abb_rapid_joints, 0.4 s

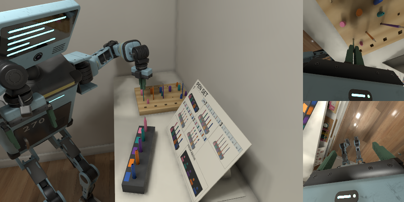R joints 151 34 -80 121 -56 99 -89, 347 -115 1065, 0 0 -100, 0 -100 0, 110. L joints 122 114 -76 132 -81 100 -67, 261 502 923, 0 0 -100, 100 9 0, 5. Torso joints 333. Base. Camera 952 -259 1489, -54 65 -54, 79 62 -4
T_ROB_R: MoveAbsJ [150.6,34.5,-80.0,121.0,-56.0,99.0,-88.5], vmax, fine, tool0;
T_ROB_R: g_MoveTo 110.0;
T_ROB_L: MoveAbsJ [121.9,114.5,-76.3,131.7,-80.8,100.2,-66.8], vmax, fine, tool0;
T_ROB_L: g_MoveTo 5.0;
Set_torso [333.2];
Set_base [0.0,0.0,0.0];

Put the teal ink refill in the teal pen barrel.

T_ROB_L: MoveAbsJ [122.0,114.2,-75.3,131.5,-80.1,101.0,-66.7], vmax, fine, tool0;
T_ROB_L: g_MoveTo 0.0;
